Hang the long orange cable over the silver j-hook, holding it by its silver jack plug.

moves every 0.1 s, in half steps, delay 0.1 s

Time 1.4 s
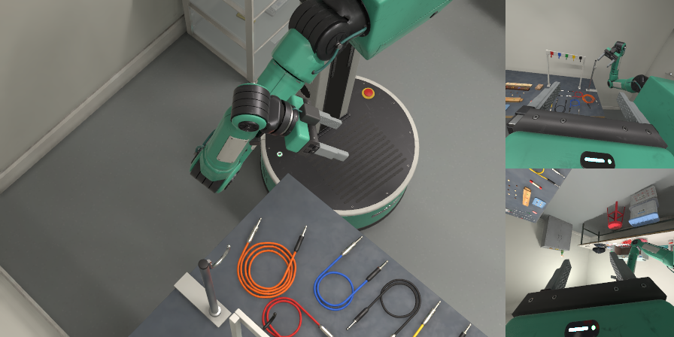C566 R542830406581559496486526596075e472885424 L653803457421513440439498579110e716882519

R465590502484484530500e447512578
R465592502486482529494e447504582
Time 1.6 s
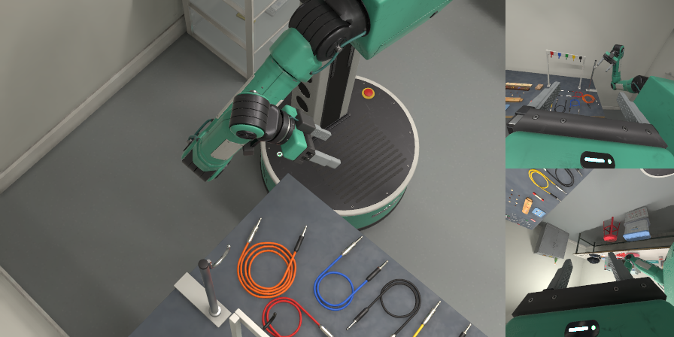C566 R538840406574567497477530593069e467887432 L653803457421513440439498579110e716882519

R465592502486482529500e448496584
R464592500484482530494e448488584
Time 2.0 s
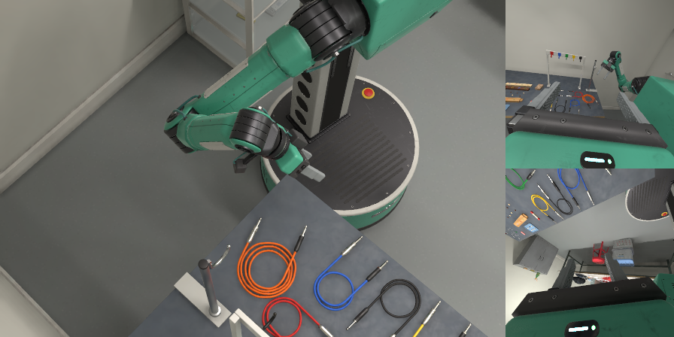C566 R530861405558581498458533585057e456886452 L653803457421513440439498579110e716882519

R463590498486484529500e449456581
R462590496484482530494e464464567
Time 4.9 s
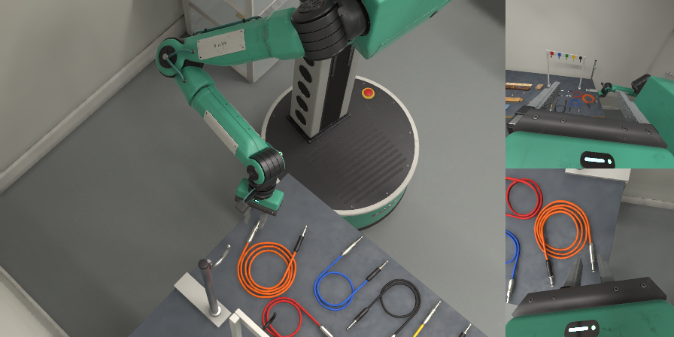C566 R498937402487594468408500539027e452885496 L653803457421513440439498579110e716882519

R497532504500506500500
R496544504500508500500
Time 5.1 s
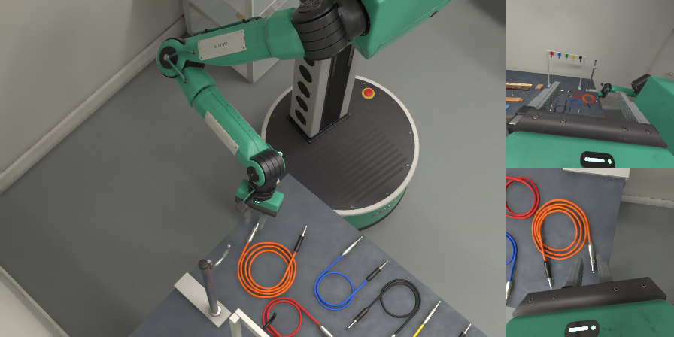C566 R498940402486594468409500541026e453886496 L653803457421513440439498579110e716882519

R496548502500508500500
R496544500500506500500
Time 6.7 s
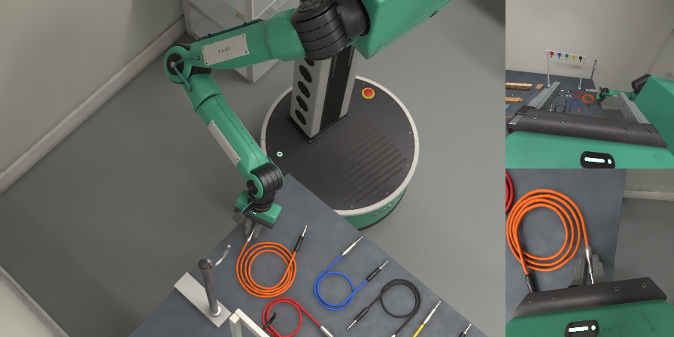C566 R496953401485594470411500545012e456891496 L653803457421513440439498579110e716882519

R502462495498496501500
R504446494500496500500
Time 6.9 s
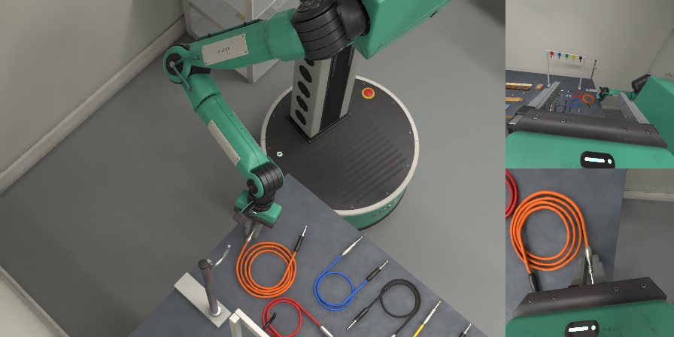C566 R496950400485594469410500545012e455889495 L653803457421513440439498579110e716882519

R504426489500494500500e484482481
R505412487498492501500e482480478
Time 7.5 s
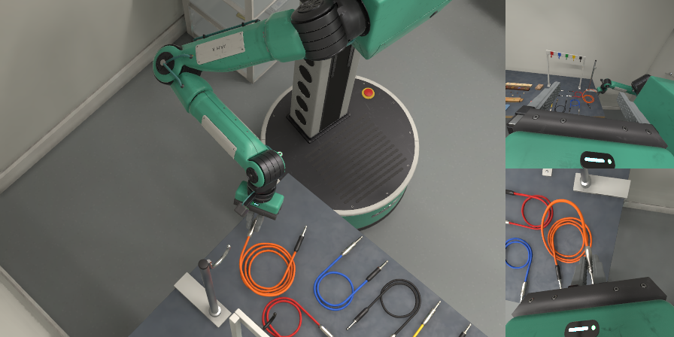C566 R498922395487593467407500537012e449882486 L653803457421513440439498579110e716882519

R507396483498492501500
R505398484496492502500
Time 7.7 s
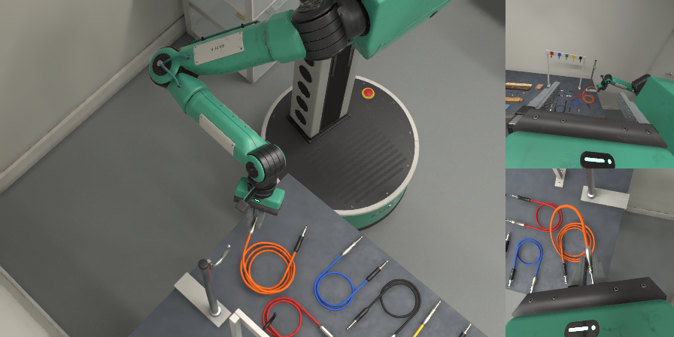C566 R498911393488593466406500533012e447879481 L653803457421513440439498579110e716882519

R505398482496492502500
R505396484498492501500
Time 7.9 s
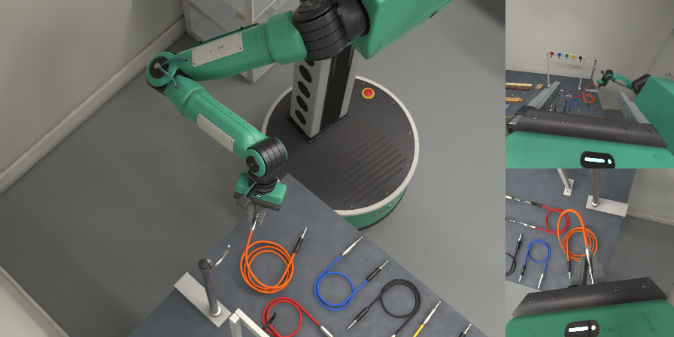C566 R499900391489593464405500530012e446877475 L653803457421513440439498579110e716882519

R504398485498492501500
R501398484496492500500
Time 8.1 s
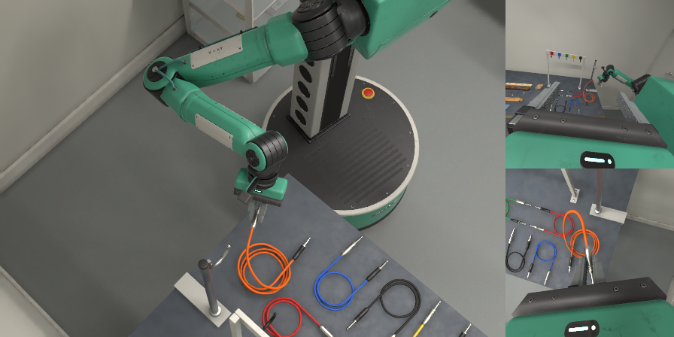C566 R499889389490593464404500527012e445874468 L653803457421513440439498579110e716882519

R496398482494492501500
R489398483492492502500e495462449
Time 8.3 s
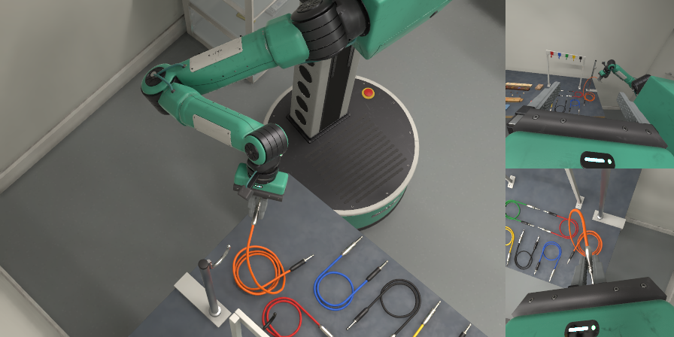C566 R499878387491592462403500524012e445872462 L653803456421513440439498579110e716882519

R486398485492492502500e490452458
R481398485492494502500e496458455
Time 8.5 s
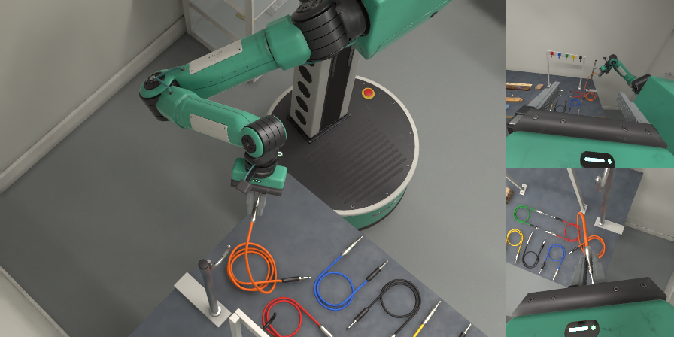C566 R498867385492591459402500521012e444867458 L653803456421513440439498579110e716882519

R479396484490494503500e501466453
R476398483488494504500e498460461
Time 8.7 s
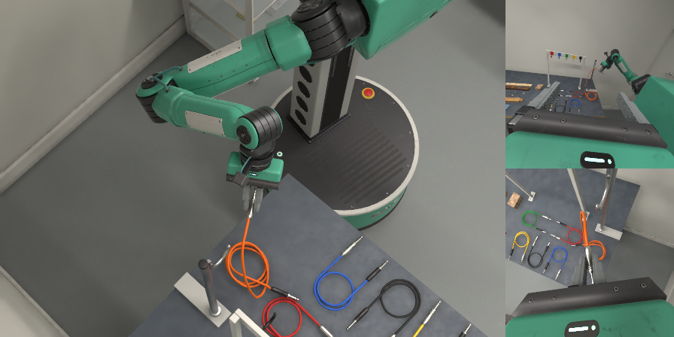C566 R496856383492590456402500518012e444863452 L653803457421513440439498579110e716882519

R476402483487494502500e494446474
R479408486489494501500e489446483
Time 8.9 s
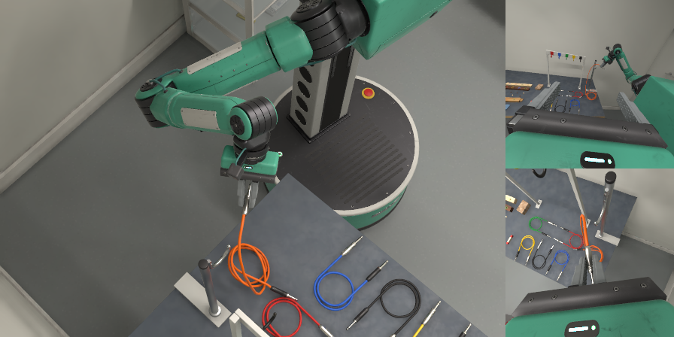C566 R492842380493587452401500515012e444858450 L653803456421513440439498579110e716882519

R484422490492496502500e494448483
R487438491492498502500e495462489
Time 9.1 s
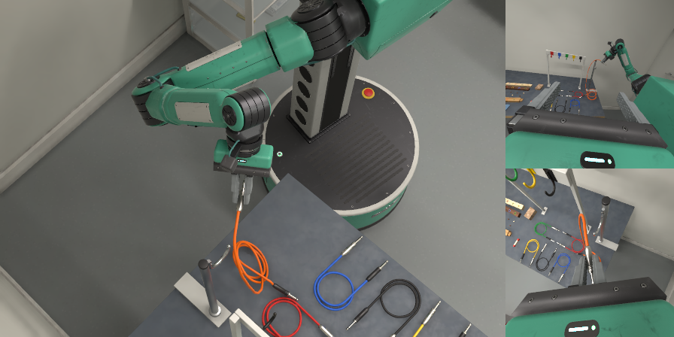C566 R491835379494586450401501513012e443852448 L653803457421513440439498579110e716882519

R490456494494498501500e498474492
R493472499e498482496
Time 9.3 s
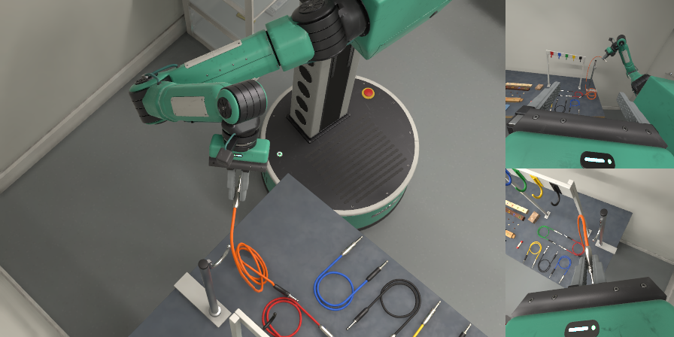C566 R489830378494585448401500512012e443849447 L653803457421513440439498579110e716882519

R496486502498500501500e499492498
hold
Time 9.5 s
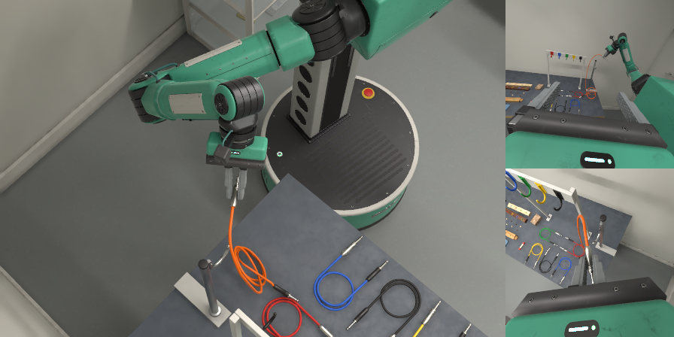C566 R489827377494585447401500512012e443848447 L653803457421513440439498579110e716882519

hold
hold
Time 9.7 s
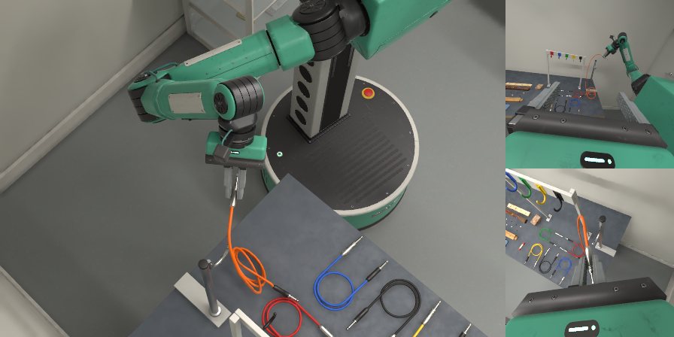C566 R489827377493585447401500512012e443848447 L653803457421513440439498579110e716882519

hold
R500496504
R501496506
hold
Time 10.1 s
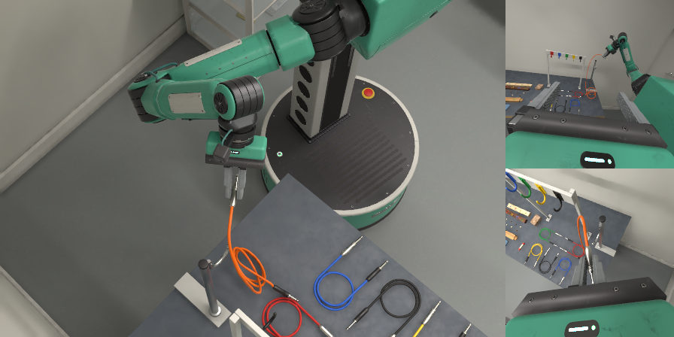C566 R489827377493585447401500512012e443848447 L653803457421513440439498579110e716882519

hold
hold
R495500507
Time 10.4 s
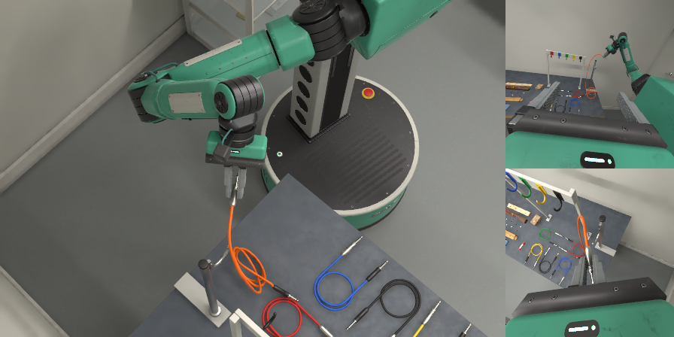C566 R489827377493585447401500512012e443848447 L653803457421513440439498579110e716882519

R486502512497502499500
R475508517497506499500
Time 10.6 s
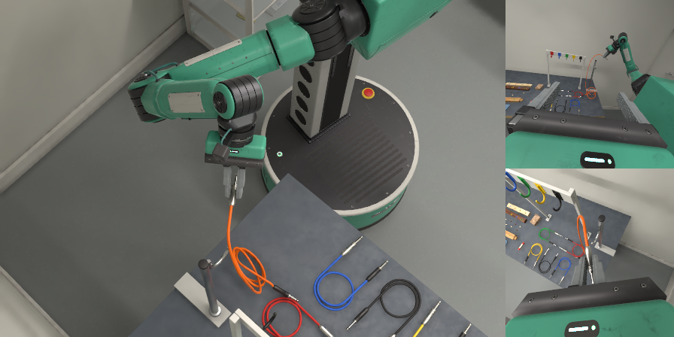C566 R487828378493584447401500513012e442849448 L653803456421513440439498579110e716882519

R465514524500508500500e490514538
R456528528503510501500
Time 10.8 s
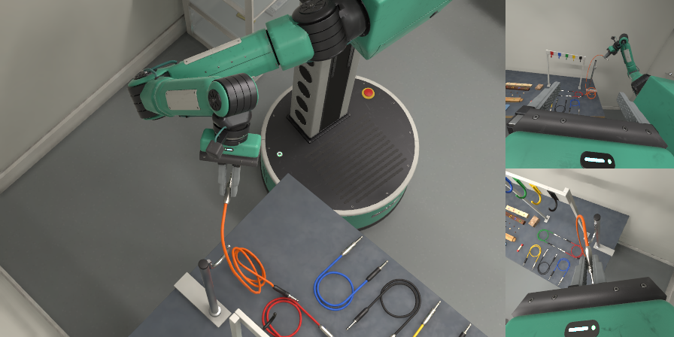C566 R483830380492584447401500516012e441851453 L653803457421513440439498579110e716882519

R450540529503514501500
R450554529504516498500
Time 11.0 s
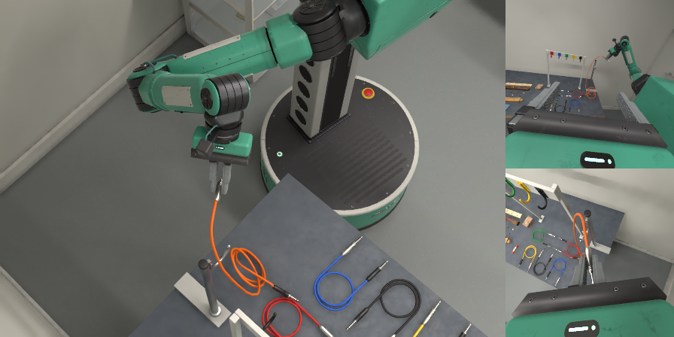C566 R478834383489585449402500521012e440854459 L653803457421513440439498579110e716882519

R454564529505516497500
R462576528506518499500
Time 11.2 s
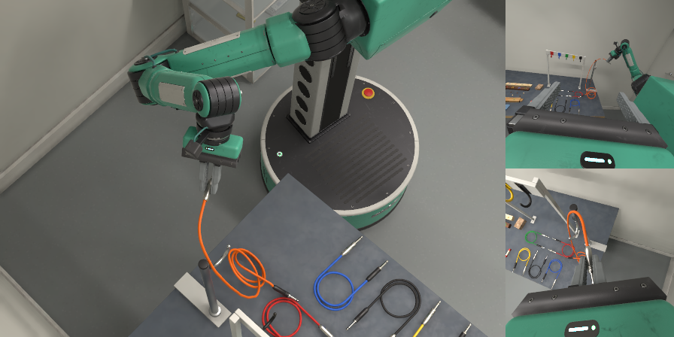C566 R473842386487586451404501527012e440858467 L653803457421513440439498579110e716882519

R470584526506518499500
R479588521504514498500
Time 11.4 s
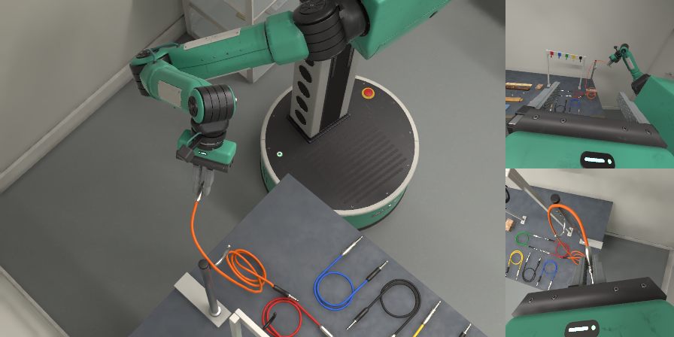C566 R469851389484587454406500533012e440862474 L653803457421513440439498579110e716882519

R487592518500512500500
R491594513498508501500e519550557
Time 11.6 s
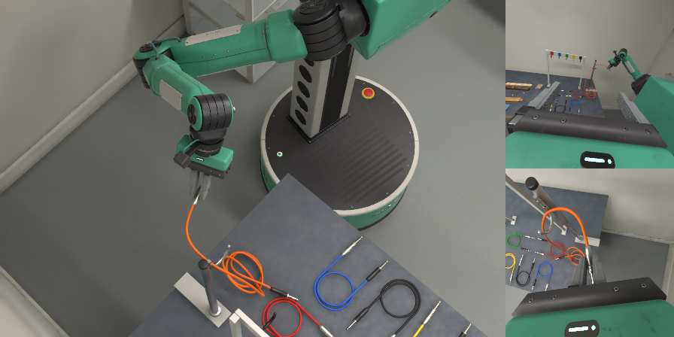C566 R468862390482588455407500538012e441866482 L653803457421513440439498579110e716882519

R496596511496504502500e530564548
R503598505496502500500e531558549
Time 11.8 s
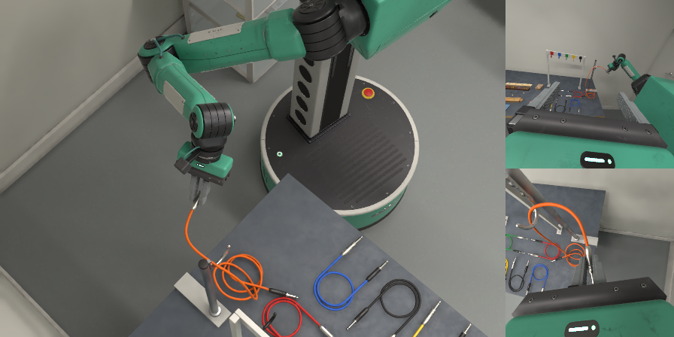C566 R467873391480587455408500539012e445873488 L653803457421513440439498579110e716882519

R504598504494502501500e530548552
R506594504495500503500e543566541
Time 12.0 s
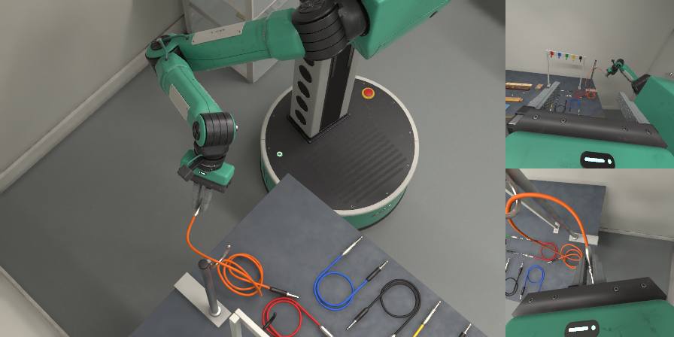C566 R468884391480586453408500540012e448879494 L653803456421513440439498579110e716882519

R509592500495500503500e546566533
R511590495495500503500e536546531
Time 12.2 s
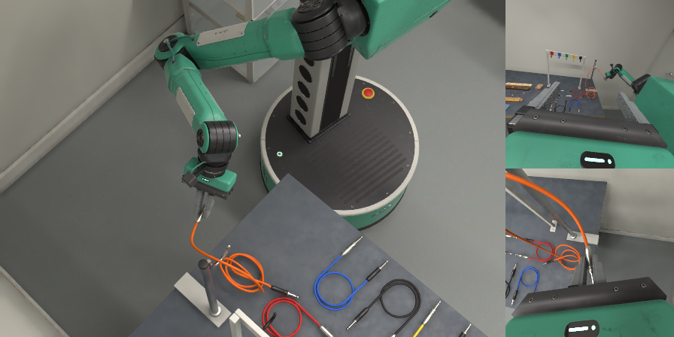C566 R469894391479585451408500540012e453887497 L653803457421513440439498579110e716882519

R510588493495500503500e528532529
R509588491495500503500e528528524
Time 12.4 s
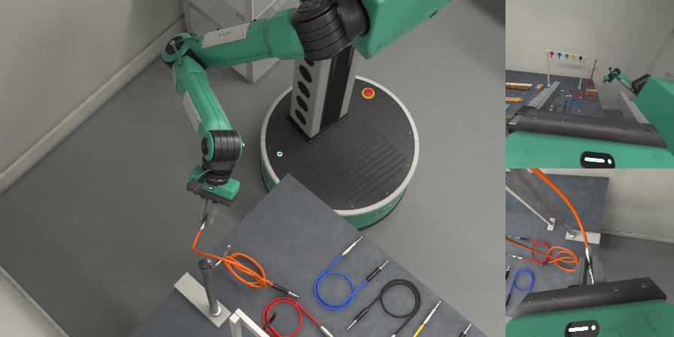C566 R470904390478583449408500540012e456890501 L653803457421513440439498579110e716882519

R510586488496500502500e528528515
R509582487496500502500e528530511
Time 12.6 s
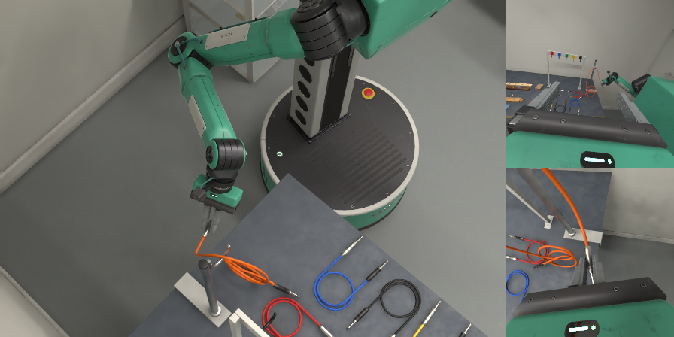C566 R471916388477582447408500539012e460893503 L653803457421513440439498579110e716882519

R509578487496500502500e524526508
R509566491496500500500e509508505
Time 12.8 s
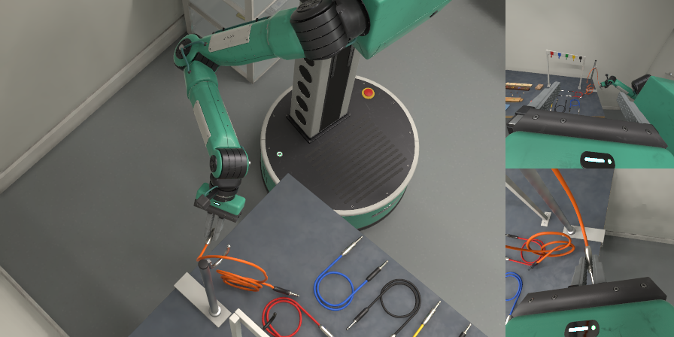C566 R472924386477581446408500539012e463897504 L653803457421513440439498579110e716882519

R506552495
R503536496498500501500
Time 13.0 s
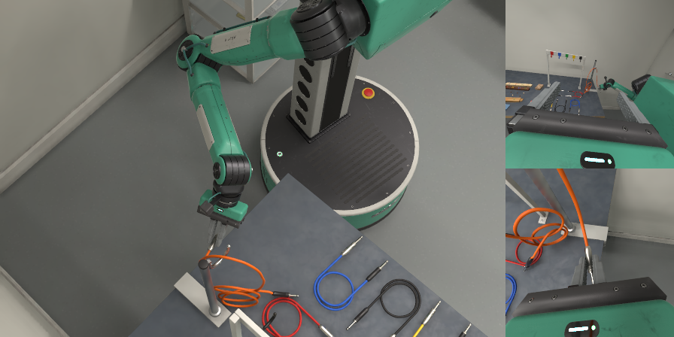C566 R473928385477580445408500539012e463897505 L653803457421513440439498579110e716882519

R501520497
R500510500
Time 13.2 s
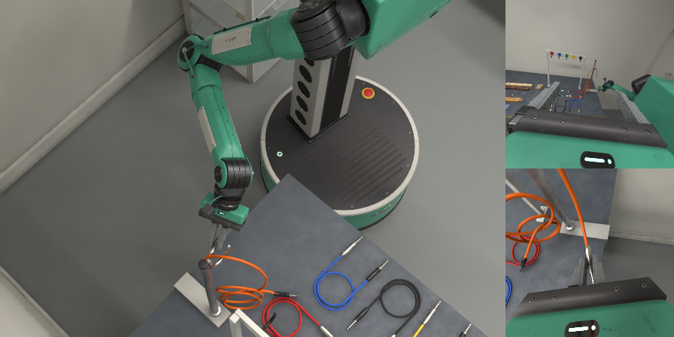C566 R473931385476579444408500539012e464898505 L653803457421513440439498579110e716882519

hold
hold
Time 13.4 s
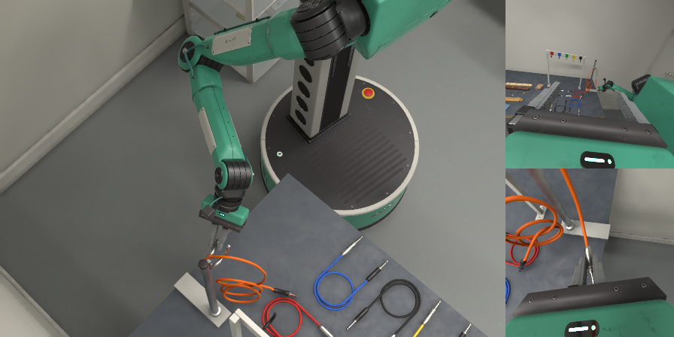C566 R473932385476580444408500539012e464898505 L653803457421513440439498579110e716882519

hold
hold
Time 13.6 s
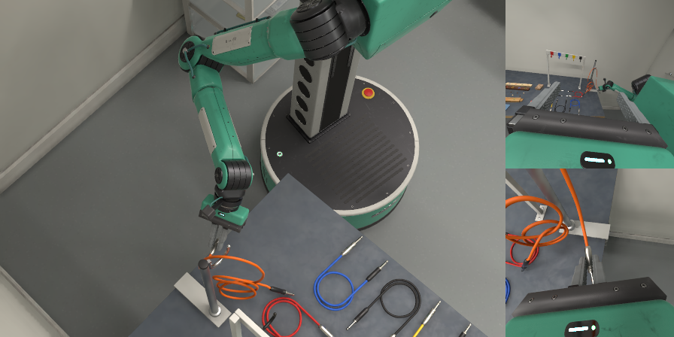C566 R473931385476580444408500539012e464898505 L653803457421513440439498579110e716882519

hold
hold
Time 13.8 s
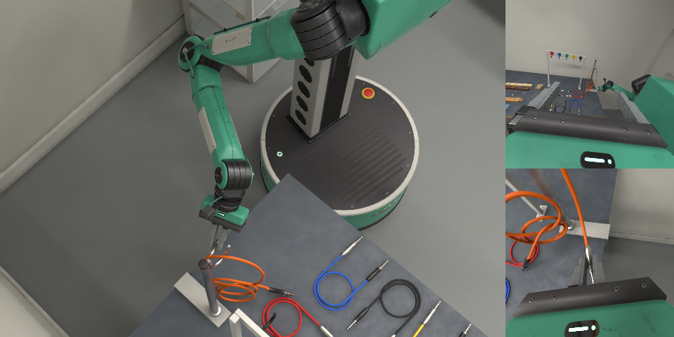C566 R473931385476580444408500539012e464898505 L653803457421513440439498579110e716882519

R500498500
hold
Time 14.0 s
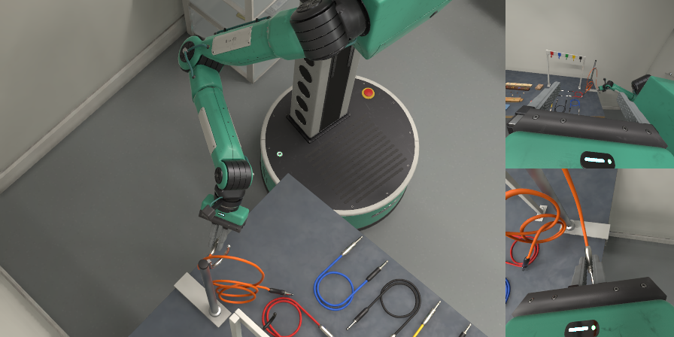C566 R473931385476580444408500539012e464898505 L653803457421513440439498579110e716882519

hold
R499500503
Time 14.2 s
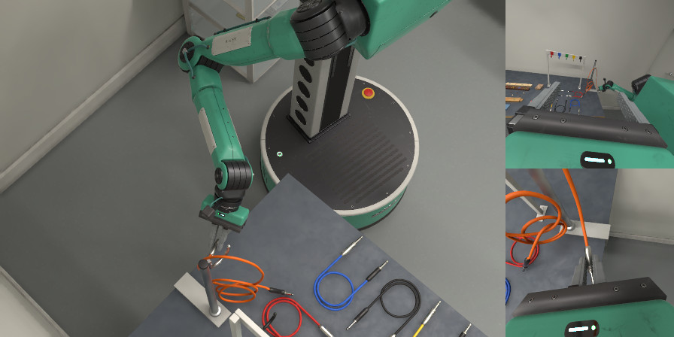C566 R473931384476580444408500539012e464898504 L653803457421513440439498579110e716882519

hold
hold
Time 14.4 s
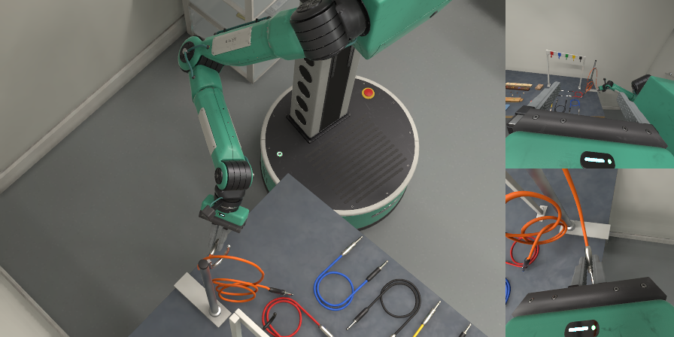C566 R473932384476580444408500539012e464898505 L653803457421513440439498579110e716882519

hold
R499498503500500500513
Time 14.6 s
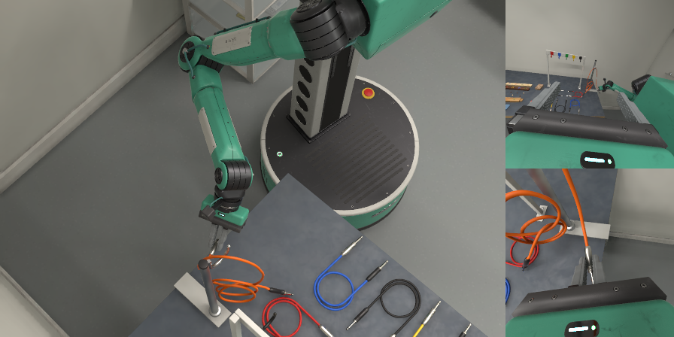C566 R473932385476580444408500539012e464898505 L653803457421513440439498579110e716882519

hold
hold
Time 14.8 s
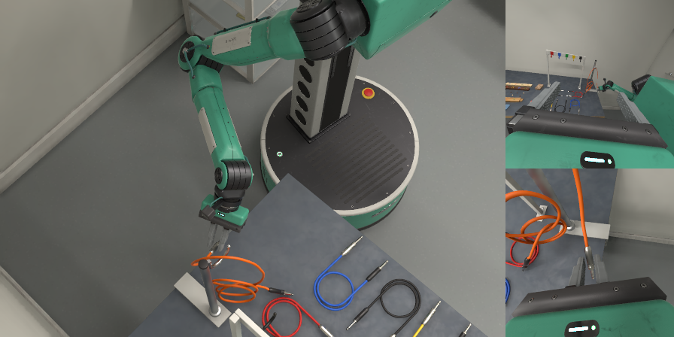C566 R473932385476580444408500539025e464898505 L653803457421513440439498579110e716882519

hold
R501498502500500500520
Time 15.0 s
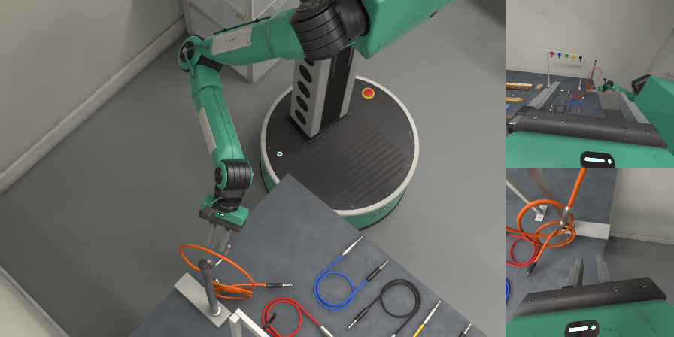C566 R473932385476580444408500539025e464898505 L653803457421513440439498579110e716882519

R504498509
R508496521500500500513
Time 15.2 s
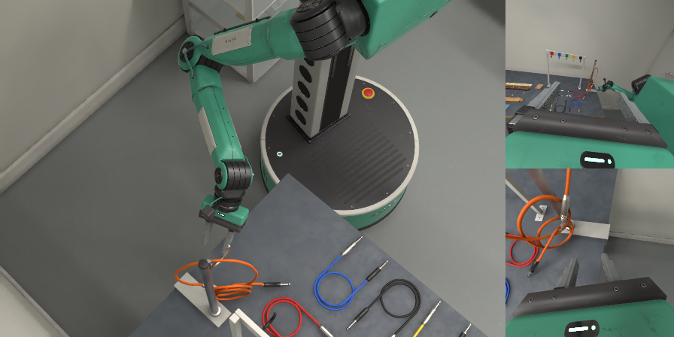C566 R474932385476580444408500539045e464898505 L653803457421513440439498579110e716882519

R514494538502500499500
R520494550505500497507
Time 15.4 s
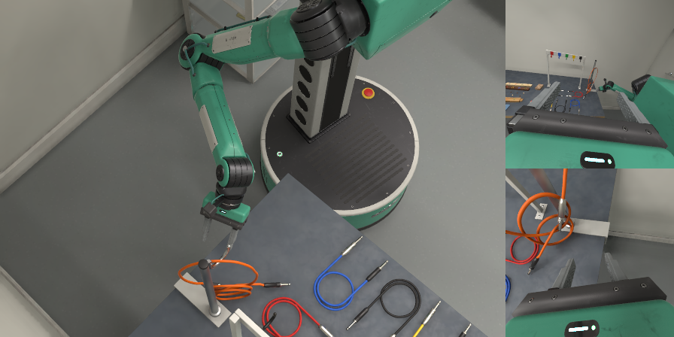C566 R475931389476580445408500539057e465897508 L653803457421513440439498579110e716882519

R527492563511500495500e507490537
R527490569514500493504
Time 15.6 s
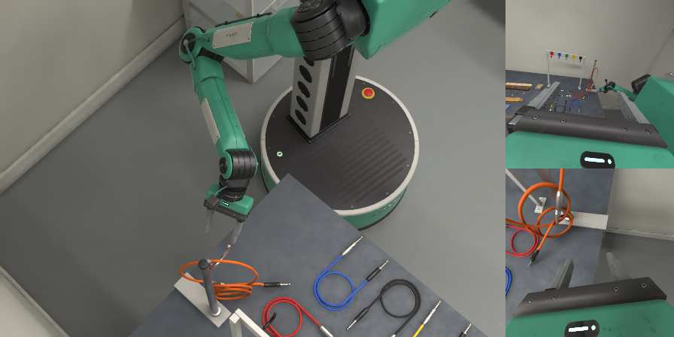C566 R478930395478583448408500539064e465896513 L653803457421513440439498579110e716882519

R526490565519500493500
R524492557519500493500
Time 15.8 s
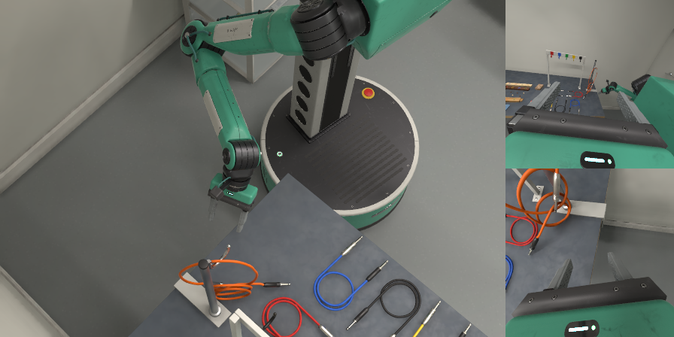C566 R481929403480586454408500540068e465893516 L653803457421513440439498579110e716882519

R518494540514500493500
R510496524511500495500
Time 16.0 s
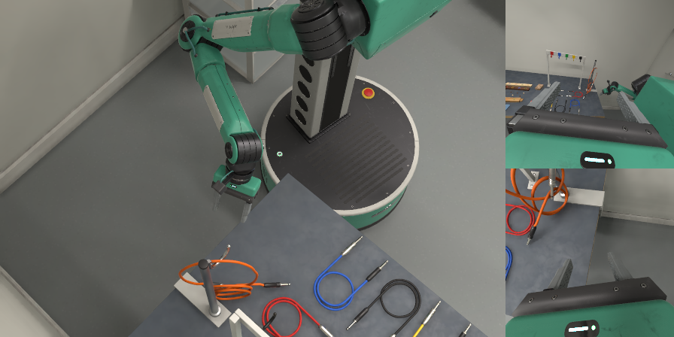C566 R483929407482589459408500540068e464891517 L653803457421513440439498579110e716882519

R504498512
R501498506502500499503
